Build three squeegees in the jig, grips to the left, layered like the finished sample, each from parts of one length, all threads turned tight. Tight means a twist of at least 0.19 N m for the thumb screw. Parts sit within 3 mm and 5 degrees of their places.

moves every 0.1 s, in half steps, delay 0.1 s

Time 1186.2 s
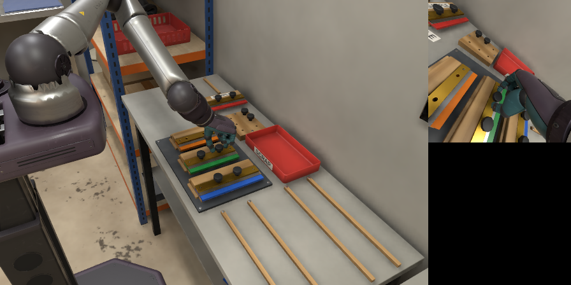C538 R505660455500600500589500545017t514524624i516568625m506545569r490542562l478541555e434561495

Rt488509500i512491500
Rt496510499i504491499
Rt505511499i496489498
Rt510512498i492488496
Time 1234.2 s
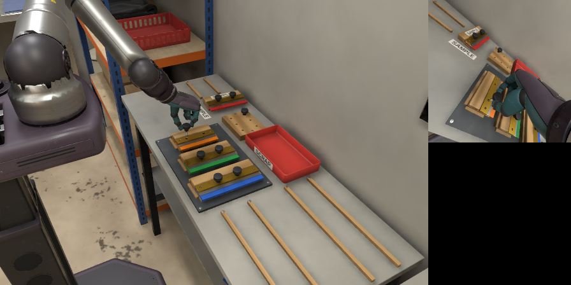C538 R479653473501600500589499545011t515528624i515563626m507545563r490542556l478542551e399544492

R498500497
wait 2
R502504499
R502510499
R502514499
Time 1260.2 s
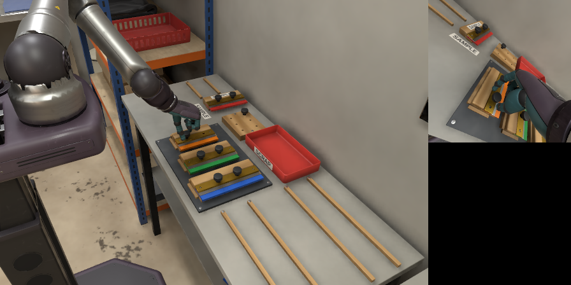C538 R479660473500600500589500545009t500529625i531561626m507545570r490541562l479541556e399554495

Rt510513498i492487496
Rt511507499i494491497
hold
Rt512507499i495492497
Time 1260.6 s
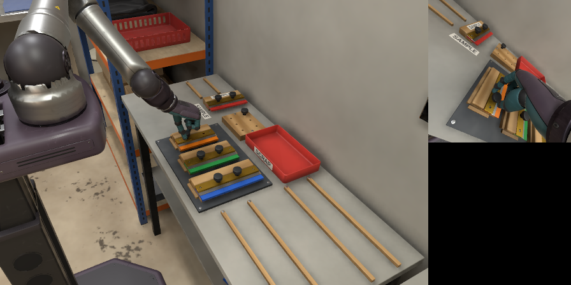C538 R479660473500600500589500545002t502534624i528557626m507545570r490541562l479541556e399554495

Rt512508498i494492496
Rt512509498i493491496
Rt512510497
Rt512512496i495490496
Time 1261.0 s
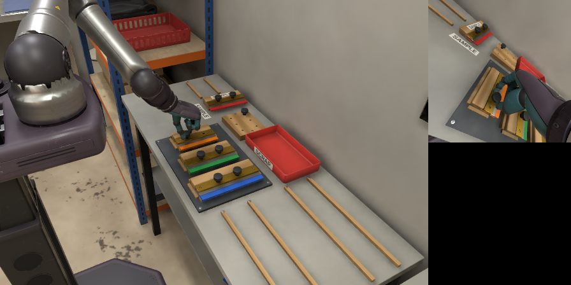C538 R479660473500600500589500545008t506529625i523560626m507545570r490541562l479541556e399554495

Ri496489496
Rt509514496
Rt503499500i497503500
Rt502496500i499506500
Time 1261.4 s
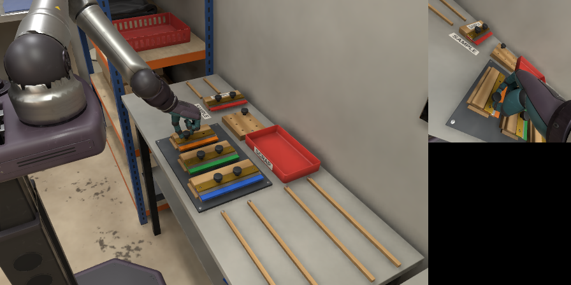C538 R479660473500600500589500545011t514527625i516561626m507545570r490541562l479541556e399554495

Rt500496500i501505500
Rt496498500i506503500
Rt489502500i511498500
Rt485506500i513494500
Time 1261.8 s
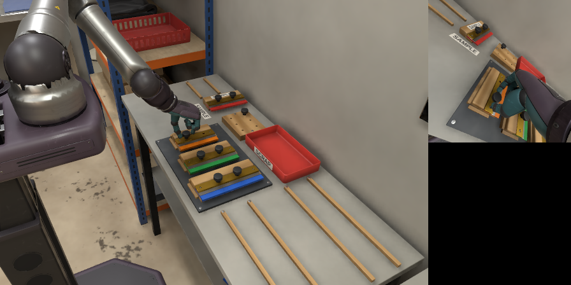C538 R479660473500600500589500545018t514523625i517567626m507545570r490541562l479541556e399554495

Rt488508500i510492500
Rt497509499i504492499
Rt505512499i497489498
Rt510513498i493487496
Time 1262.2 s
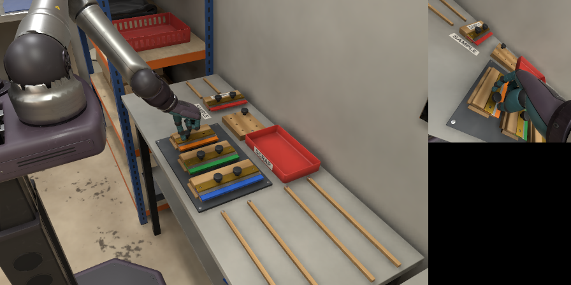C538 R479660473500600500589500545007t499530625i531559626m507545570r490541562l479541556e399554495

Rt511508499i494491497
hold
Rt511507499i494492497
Rt512508498i494492496
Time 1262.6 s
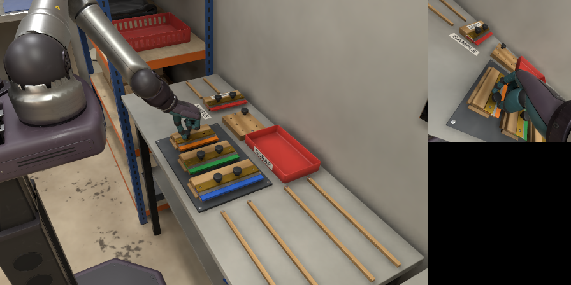C538 R479660473500600500589500545003t503533624i528557626m507545570r490541562l479541556e399554495

Rt512509498i493492496
Rt512510497i494491496
Rt512511497i495490496
Rt511512496i496489496
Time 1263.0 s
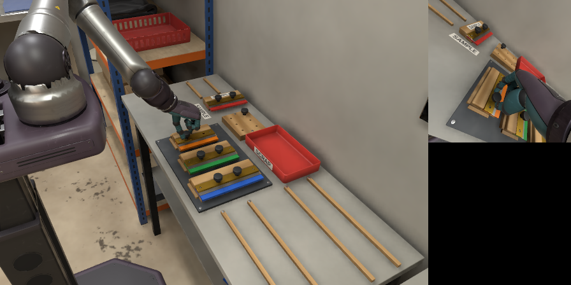C538 R479660473500600500589500545009t507529625i522560626m507545570r490541562l479541556e399554495

Rt510513496
Rt504500500i496502500
Rt502497500i498505500
Rt501496500i499506500
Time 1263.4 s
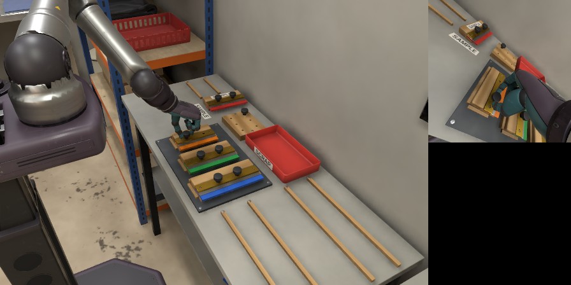C538 R479660473500600500589500545012t514526625i516562626m507545570r490541562l479541556e399554495

Rt498497500i503504500
Rt492500500i509500500
Rt486505500i513495500
Rt486508500i513493500
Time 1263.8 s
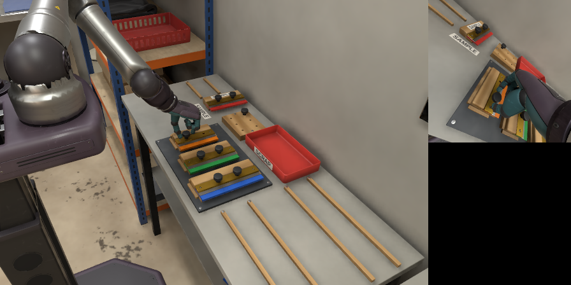C538 R479660473500600500589500545018t512523625i519567626m507545570r490541562l479541556e399554495

Rt493509500i507492500
Rt502511499i499490498
Rt509513499i494487497
Rt510512498i493488496
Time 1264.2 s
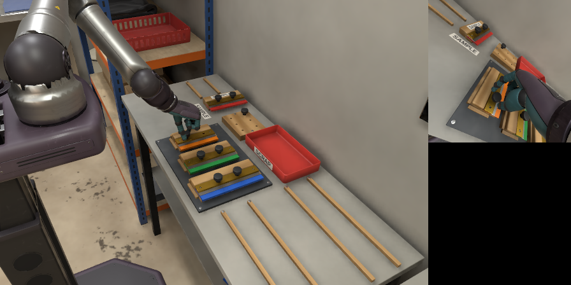C538 R479660473500600500589500545004t500532625i530558626m507545570r490541562l479541556e399554495

Rt511507499i494491497
Rt511507499
Rt512507498i494492496
Rt512508498i494492496
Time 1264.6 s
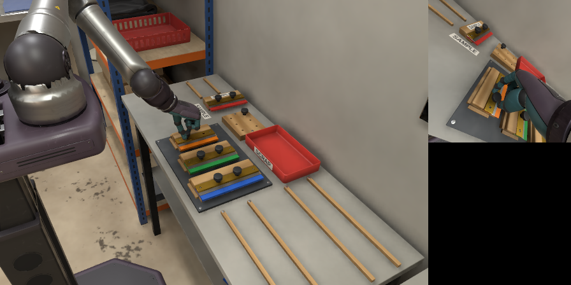C538 R479660473500600500589500545004t502532625i527557626m507545570r490541562l479541556e399554495

Rt513509498i494491496
Rt512510497i494490496
Rt512512497i495490496
Rt511513496i496489496
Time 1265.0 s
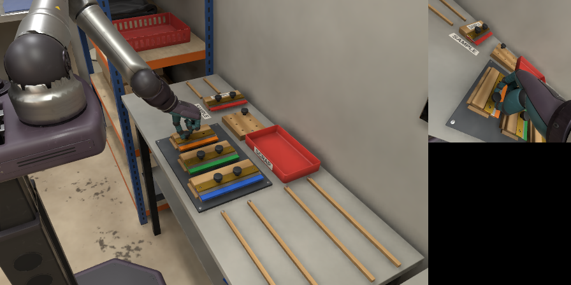C538 R479660473500600500589500545009t508528625i521560626m507545570r490541562l479541556e399554495

hold
Rt504498500i498503500
Rt502496500i499506500
Rt500496500i501505500
